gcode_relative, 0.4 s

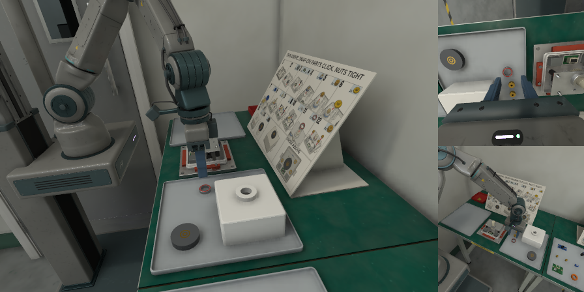R 432 -263 70, 0 0 -100, -1 100 0, 43. Base. Camera 447 -750 376, 6 88 -47, 99 -11 -9

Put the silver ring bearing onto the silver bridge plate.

G91 G1 X-1.5 Y-9.0 Z-28.2
